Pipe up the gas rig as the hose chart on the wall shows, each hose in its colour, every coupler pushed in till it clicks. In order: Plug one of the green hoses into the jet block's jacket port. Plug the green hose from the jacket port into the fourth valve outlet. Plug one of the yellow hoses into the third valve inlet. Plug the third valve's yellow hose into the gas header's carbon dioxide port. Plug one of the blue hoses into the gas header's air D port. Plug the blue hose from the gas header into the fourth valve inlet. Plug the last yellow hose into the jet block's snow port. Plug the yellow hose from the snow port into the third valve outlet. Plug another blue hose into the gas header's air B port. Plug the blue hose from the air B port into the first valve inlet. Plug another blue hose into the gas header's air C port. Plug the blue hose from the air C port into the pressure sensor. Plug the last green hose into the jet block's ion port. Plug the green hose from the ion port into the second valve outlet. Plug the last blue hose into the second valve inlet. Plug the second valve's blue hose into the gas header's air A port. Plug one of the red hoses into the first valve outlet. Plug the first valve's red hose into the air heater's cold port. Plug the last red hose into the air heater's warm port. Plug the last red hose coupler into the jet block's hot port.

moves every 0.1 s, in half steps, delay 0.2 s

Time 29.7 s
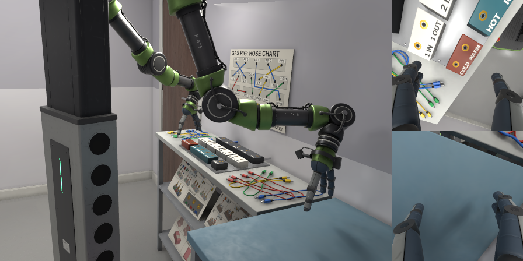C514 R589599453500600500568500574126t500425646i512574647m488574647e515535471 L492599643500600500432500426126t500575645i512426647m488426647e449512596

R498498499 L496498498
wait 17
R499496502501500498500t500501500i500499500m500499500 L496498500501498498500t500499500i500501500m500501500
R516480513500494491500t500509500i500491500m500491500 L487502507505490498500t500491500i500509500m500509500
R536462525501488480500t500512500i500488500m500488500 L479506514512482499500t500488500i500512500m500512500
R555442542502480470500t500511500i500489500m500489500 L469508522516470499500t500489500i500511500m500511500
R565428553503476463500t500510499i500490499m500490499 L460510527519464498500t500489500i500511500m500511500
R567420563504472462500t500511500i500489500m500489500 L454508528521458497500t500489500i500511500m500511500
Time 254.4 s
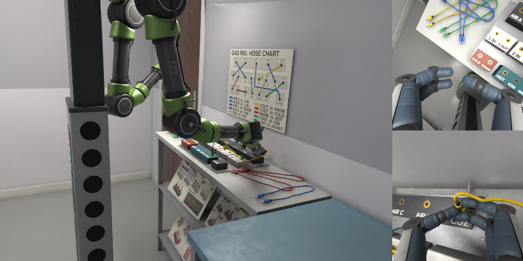C514 R572611588547571552559519421000t500494627i512514632m488499627e487555497 L475570642496594534579524444016t500517629i512484631m488484630e416556575

hold
R498514495
hold
R498516495
R498518495
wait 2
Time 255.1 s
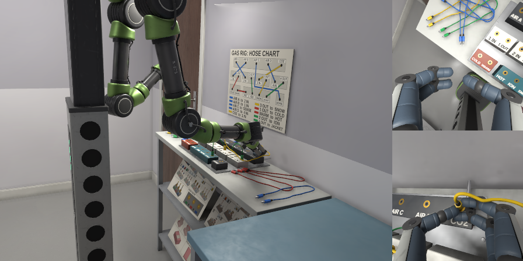C514 R572611588547571552559519421000t500494627i512514632m488499626e488555497 L475570642496594534579524444016t500517629i512484631m488484630e416556575

hold
R497512496
R497506496
R497502496
R496496498
R496494498
R496492498
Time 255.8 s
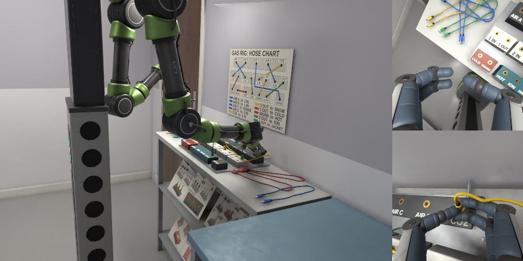C514 R572611588547571552558519421000t500494627i512514632m488499626e487555497 L475570642496594534579524444016t500517629i512484631m488484630e416556575

Rt500514490i500481489m500494496
Rt500511493i500483491m500497498
Rt500507496i500486493m500499500
Ri500487493
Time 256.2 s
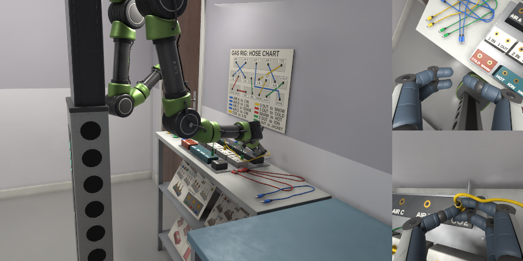C514 R572610588547571552558519421000t500494627i512514632m488499626e487555497 L475570642496594534579524444016t500517629i512484631m488484630e416556575

Rt500507496i500488494m500499500
hold
Ri500487493
Rt500508495m500498499
R499502497t500509494m500498498
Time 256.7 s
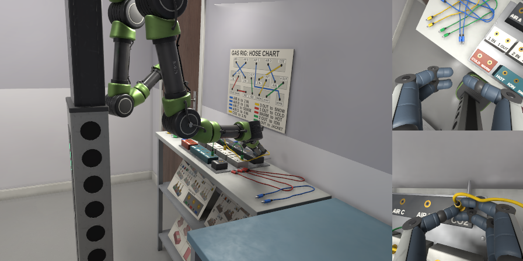C514 R572610588547571552558519421000t500494628i512513633m488500628e487555497 L475570642496594534579524444016t500517629i512484631m488484630e416556575

R499508497i500486492m500497498
R497514496
R498520495t500510493i500485492m500496498
R498522495t500512492i500483491m500495497
R500522496t500514490i500482490m500494496
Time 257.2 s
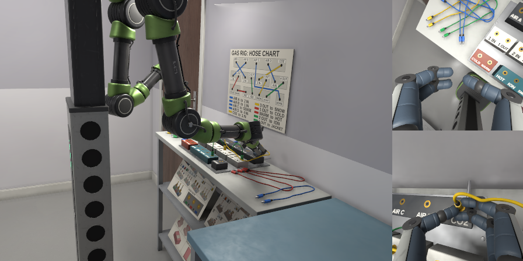C514 R572610588547571552558519421000t500494628i512513633m488500627e487555497 L475570642496594534579524444016t500517629i512484631m488484630e416556575

R498522495t500515488i500481489m500493495
R496522494t500516488i500480488m500492495
hold
R496522494
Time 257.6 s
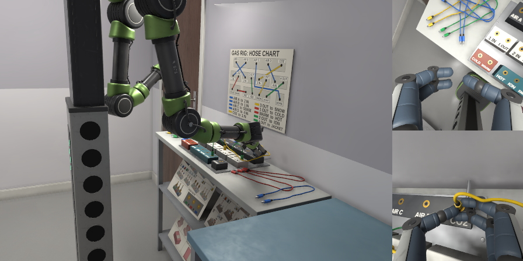C514 R572611588548571552559519421000t500494627i512513632m488499627e488555497 L475570642496594534579524444016t500517629i512484631m488484630e416556575

R498522495
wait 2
R498524495
R498526495
R500526496
R499528497
hold
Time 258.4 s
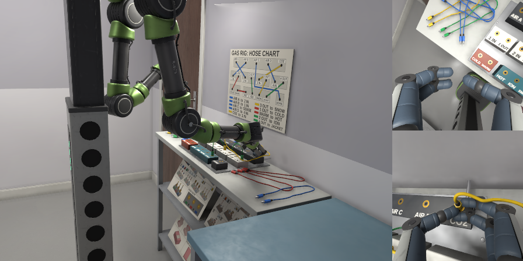C514 R572611588548571552559519421000t500494627i512513632m488498626e488555497 L474570642496594534579524444016t500517629i512484631m488484630e416556575

R496528495
R496528494
R496528491
R497528492
hold
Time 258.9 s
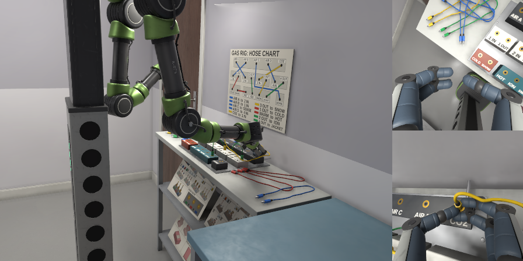C514 R572611588548571552559518421000t500494627i512513632m488498626e488555497 L474569642496594534579524444016t500517629i512484631m488484630e416556575

R498528495
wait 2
R498520495
R497510496
R496502498
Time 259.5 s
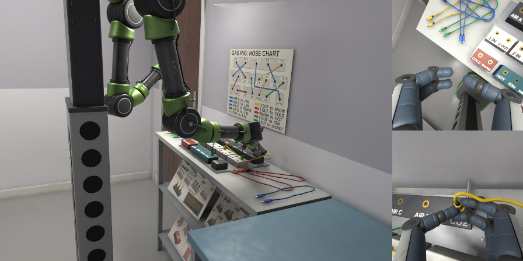C514 R573611588548571552559518421000t500494627i512513632m488498626e488555498 L474569642496594534579524444016t500517629i512484631m488484630e416556575

R496496498
R496490498
R496488498
R496488498t500515489i500481489m500495496
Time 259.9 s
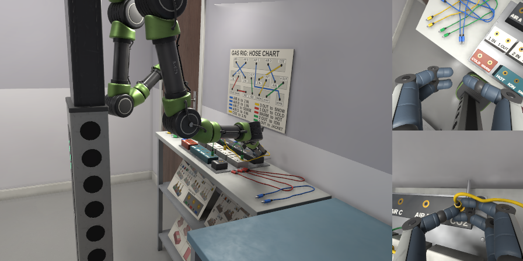C514 R572611588547572552558519421000t500494627i512513632m488498626e487555497 L475570642496594534579524444016t500517629i512484631m488484630e416556575

Rt500511493i500483491m500497498
Rt500510494i500484492m500498499
Rt500512492i500483490m500497498
Rt500514490i500482489m500495496
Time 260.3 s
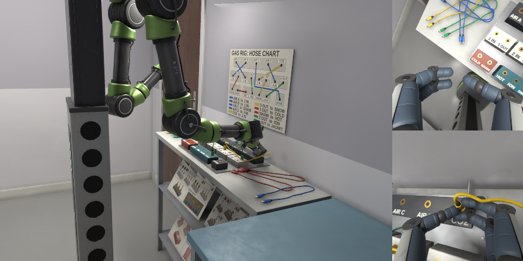C514 R572610588547572552558519421000t500494627i512513633m488498627e487555497 L475570642496594534579524444016t500517629i512484631m488484630e416556575

Rt500515488i500480488m500493495
Rt500516487i500479487
hold
R499500497m500493495
R497506496
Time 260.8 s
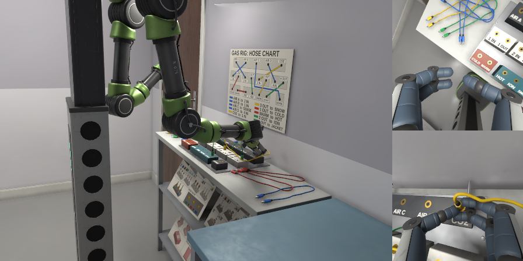C514 R572610588547571552558519421000t500494627i512513633m488498627e487555497 L475570642496594534579524444016t500517629i512484631m488484630e416556575

R497510496493500501500
R497508496481500506500t500513491i500481489m500495497
R496506498470500510500m500496497
R497504496465500511500t500514489i500480488m500494496
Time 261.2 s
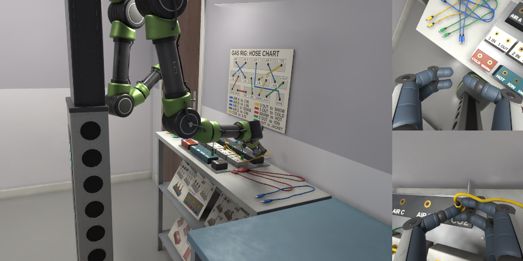C514 R572610588547573550558517421000t500494627i512513633m488498627e488555498 L475570642496594534579524444016t500517629i512484631m488484630e415556575

R497504496468500510500t500516487i500479487m500493495
R496504494
hold
hold
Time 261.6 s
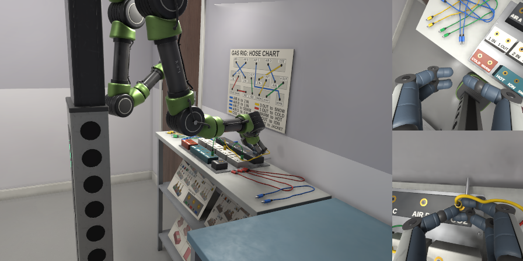C514 R572610588542583537558506419000t500494627i512514633m488498627e491554501 L475570642496594534579524444016t500517629i512484631m488484630e416556575

hold
R497508492
R496512491
R497516489
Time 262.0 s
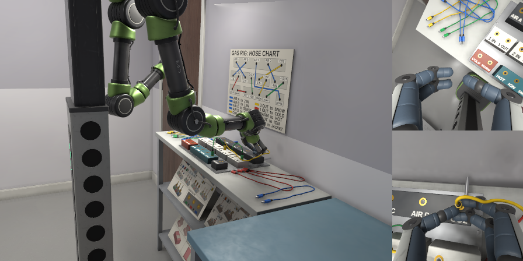C514 R572610588542583536558506419000t500494627i512514633m488498627e491554501 L475570642496594534579524444016t500517629i512484631m488484630e415556575

R497522489
R498524490
R501524494
R500524491
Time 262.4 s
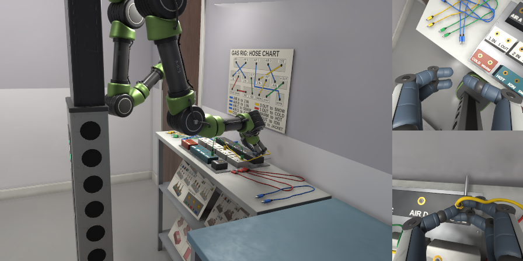C514 R572611588542583536558506419000t500494627i512514633m488498627e491554501 L475570642496594534579524444016t500517629i512484631m488484630e415556575

R498522490
hold
R497516492
hold
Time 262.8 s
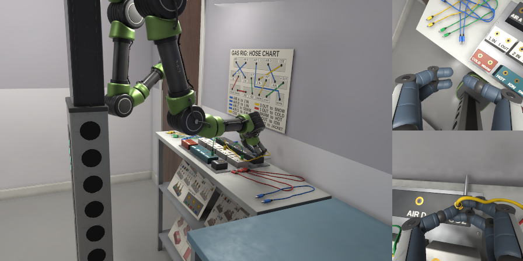C514 R572612588542583536558506419000t500493627i512513632m488497626e491554501 L475570642496594534579524444016t500517629i512484631m488484630e416556575

hold
R496516494
R495516497
R494516499
R495516502
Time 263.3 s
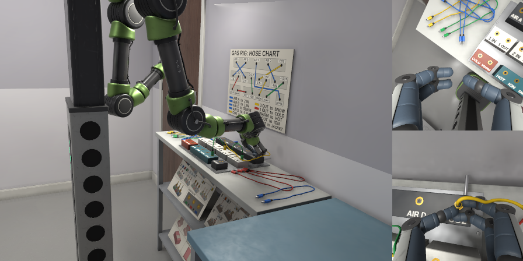C514 R572612588542583536558506419000t500493627i512513632m488497626e491554501 L475570642496594534579524444016t500517629i512484631m488484630e416556575

R494516499
R493516496
hold
R496516495
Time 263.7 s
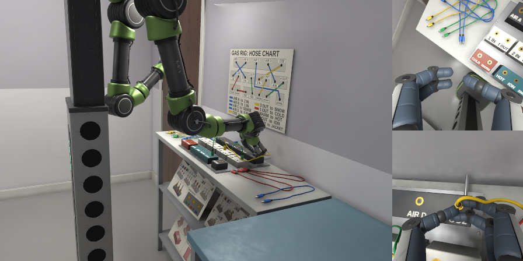C514 R572612588542583536558505419000t500493627i512513632m488497626e492554502 L475570642496594534579524444016t500517629i512484631m488484630e416556575

hold
hold
R495510497
R495506497
R496500498
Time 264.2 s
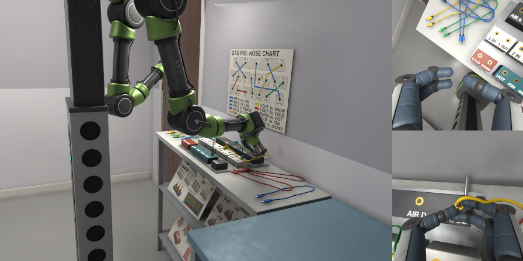C514 R572612588542583536558505419000t500493627i512513632m488497626e491554502 L475570642496594534579524444016t500517629i512484631m488484630e416556575

R496496498
hold
R496496498
Rt500515490i500481489m500495497
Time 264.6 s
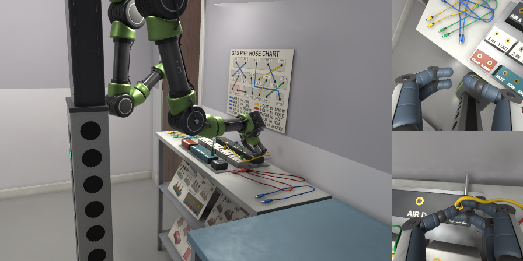C514 R572612588542584535558506419000t500493627i512513632m488497626e491554502 L475570642496594534579524444016t500517629i512484631m488484630e416556575

Rt500517488i500479488m500494496
hold
Rm500494495
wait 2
R496498498t500514489i500481488m500496496
R496500500t500505495i500489493m500504500
R496498500t500493500i500499496m500514503
R495496497t500489502i500502498m500517504
R488494492t500488503i500503498
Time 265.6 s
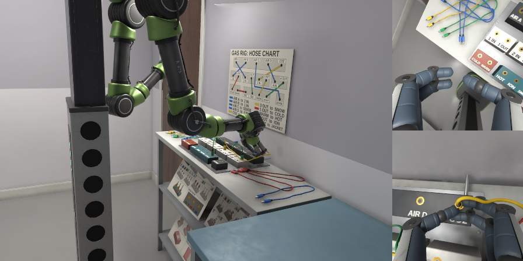C514 R572612588542584535558506419000t500494628i512514633m488499627e491554501 L475570642496594534579524444016t500517629i512484631m488484630e415556575

R479490485m500512503
R472482479t500497501m500509502
R471470474t500501500m500505501
R471450469500502500500m500500501
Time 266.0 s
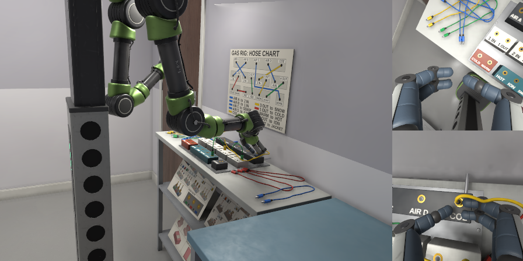C514 R570611587542584535558506419017t500482630i512516630m488516630e488555499 L475570642496594534579524444016t500517629i512484631m488484630e415556575

R473434461499504502500t500501500i500499501m500498500
R475418443497508505500
R479414422495512509500m500498499
R484420400493516514500
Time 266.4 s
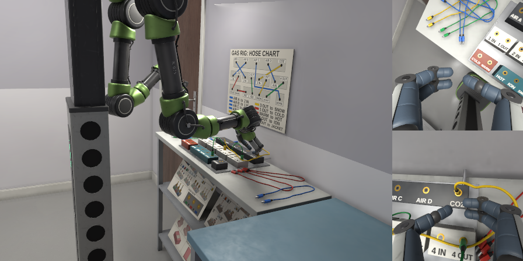C514 R565603581542584535557506418017t500483630i512516631m488517631e483556495 L475570642496594534579524444016t500517629i512484631m488484630e415556575

R489430385492522516500
R493446373490524520500
R496460368490526520500
R497474366489528521500
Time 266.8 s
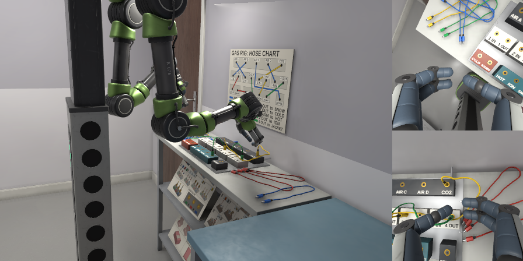C514 R563591568539587529550507414016t500483630i512516631m488516631e478557490 L475570642496594534579524444016t500517629i512484631m488484630e416556575

R496484363489530521500
R496492363489530521500
R497498361489528521500
R496506363487528525500
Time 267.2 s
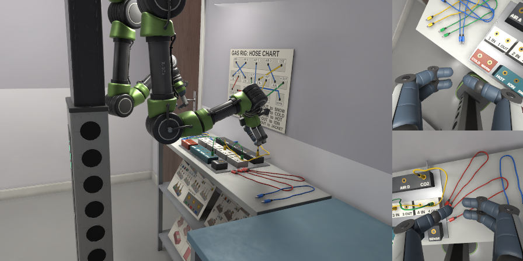C514 R562586543531593518533507406016t500483630i512516631m488516630e472557486 L475570642496594534579524444016t500517629i512484631m488484630e416556575

R496514363487528529500
R497528366485530533500
R499542369483528538500
R501558379480526544500
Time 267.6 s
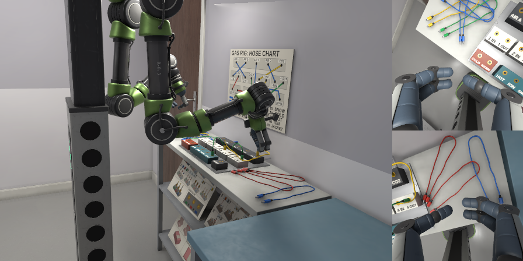C514 R561587524522597509520505402016t500483630i512516631m488516630e471557486 L475570642496594534579524444016t500517629i512484631m488484630e416556575

R503570389478524552500
R503578405476522555500
R503578423476518560500
R502572443475512562500
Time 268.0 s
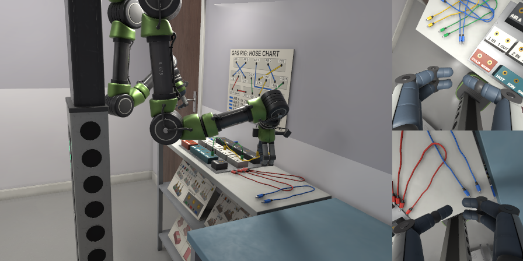C514 R561597501495600497503497400016t500483630i512516631m488516630e482557486 L475570642496594534579524444016t500517629i512484631m488484630e416556575

R502566456475510562500
R504558471474506561500
R503552481474504559500
R503542490477500549500
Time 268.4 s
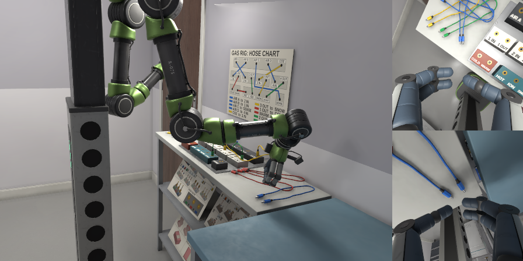C514 R561609491460591485498483401016t500483630i512516631m488516630e499553485 L475570642496594534579524444016t500517629i512484631m488484630e416556575

R500530496483500538500
R498516499488498523500
hold
hold
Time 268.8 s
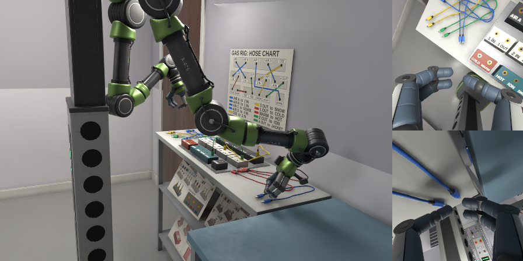C514 R561615489438575476503472404016t500483630i512516631m488516630e512548486 L475570642496594534579524444016t500517629i512484631m488484630e415556575

R498500499
hold
hold
hold
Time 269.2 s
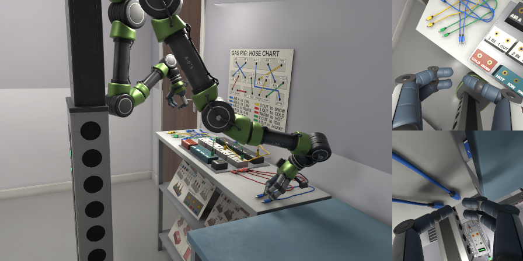C514 R561616489435571474506470405016t500483630i512516631m488516630e516546486 L475570642496594534579524444016t500517629i512484631m488484630e415556575

R498508499
R499516497
R499522497
R501522498
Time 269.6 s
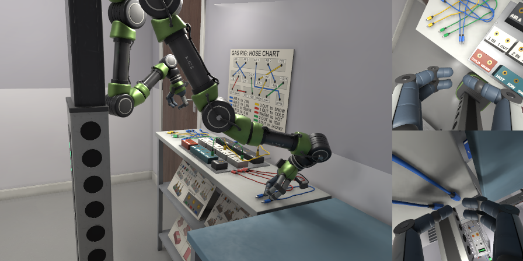C514 R561617489435571474506470405016t500483630i512516631m488516630e516546486 L475570642496594534579524444016t500517629i512484631m488484630e415556575

hold
R498508499
hold
hold
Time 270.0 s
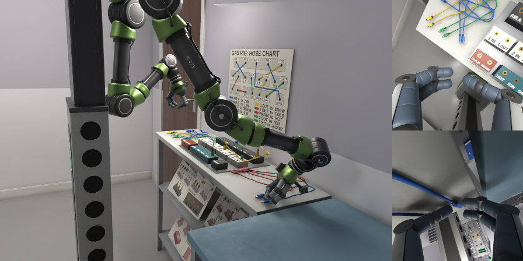C514 R561620489435571474506470405016t500483630i512516631m488516630e518545486 L475570642496594534579524444016t500517629i512484631m488484630e415556575

R498502499t500504500i500495499m500496500
Rt500505500m500495500
R498502499t500505500i500495500
R498502499t500505500i500495500m500495500
Rt500499500i500500501m500495500
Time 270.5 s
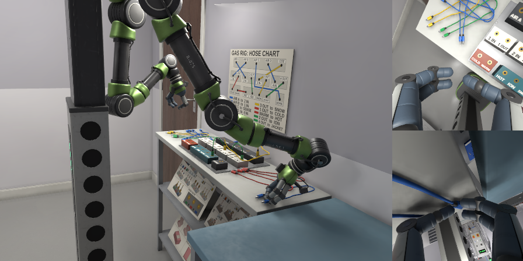C514 R561621489435571474505470405008t500487629i512513630m488513631e518545486 L475570642496594534579524444016t500517629i512484631m488484630e415556575

Rm500495500
Rm500495500
Rt500502499i500499499m500500499
Rt500505498i500497499m500500499
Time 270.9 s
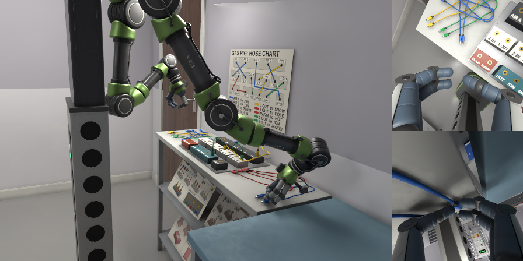C514 R561620489435571474505470405005t500487629i512512631m488507631e518545486 L475570642496594534579524444016t500517629i512484631m488484630e415556575

Rt500506497i500495498m500499498
hold
hold
R498494499
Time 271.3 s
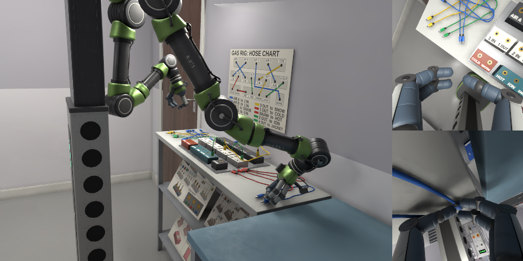C514 R561621489435571474505470405002t500490628i512513630m488506629e518545486 L475570642496594534579524444016t500517629i512484631m488484630e415556575

R498484499t500502499
R498474499
R497468501t500501501i500496498m500501501
R497474501t500499501m500502501
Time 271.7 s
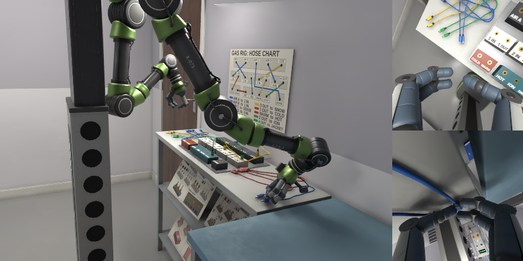C514 R562619489435571474505470405001t500490628i512512631m488505629e518545486 L475570642496594534579524444016t500517629i512484631m488484630e415556575

Rt500500501
hold
Ri500497498
hold
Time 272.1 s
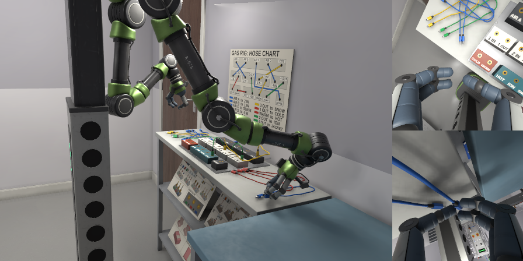C514 R561616489435571474505470405003t500489629i512512631m488507629e516546486 L475570642496594534579524444016t500517629i512484631m488484630e415556575

hold
hold
R496490500497508489500t500504498i500496498m500498500
R496478500493516478500t500507495i500493496m500496498
R495458502490524461500t500509494i500492495m500495497
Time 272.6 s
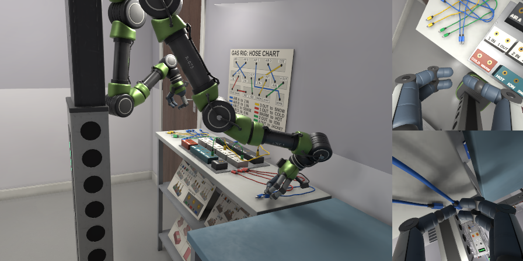C514 R562616489435571474506470405004t500489630i512512631m488507630e516546486 L475570642496594534579524444016t500517629i512484631m488484630e415556575

R491436504491526451500t500507495i500491495
R489410508499520441500t500507497i500490495m500497499
R485386512506512436500t500507496i500488493m500496498
R486370515510502436500t500509495i500486492m500495498
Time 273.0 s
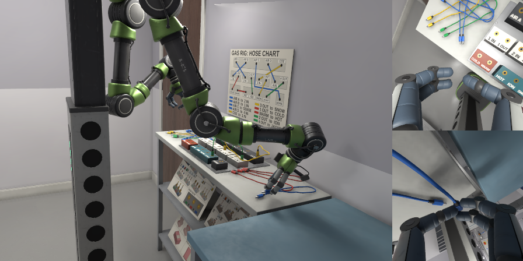C514 R562611489446581477490466406000t500492627i512512631m488503627e504551486 L475570642496594534579524444016t500517629i512484631m488484630e415556575

R484362519512496437500t500510493i500484490m500495496
R486358520514492442500t500512492i500483489m500494496
R486360520515490445500t500513491i500482488m500494496
R486360520516490450500i500481488
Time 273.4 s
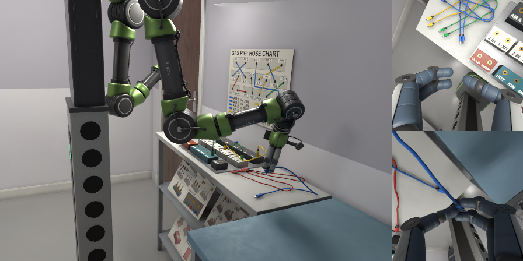C514 R560589492482597484475479406000t500493627i512513631m488501626e482557486 L475570642496594534579524444016t500517629i512484631m488484630e416556575

R486362520521490455500t500513492i500480487m500493496
R486362522529490461500
R488364528537490467500
R490368537546486476500
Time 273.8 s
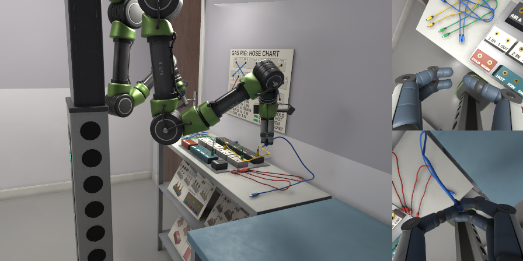C514 R559569495508599492476494403000t500493626i512513631m488500626e477557486 L475570642496594534579524444016t500517629i512484631m488484630e416556575

R492376552549478483500
R490390571545470487500
R492408590534464490500t500513492i500479486
R493434611516462490500
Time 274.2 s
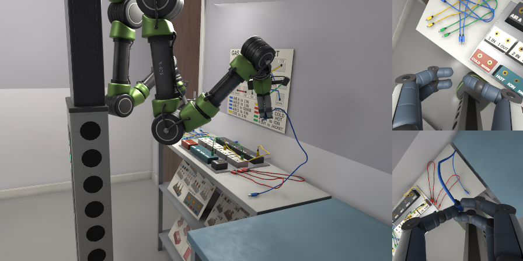C514 R558545503524595519486523404000t500493627i512513631m488499626e483557484 L475570642496594534579524444016t500517629i512484631m488484630e416556575

R493460620501462489500
R493480593496474491500
R494490551496486494500
hold
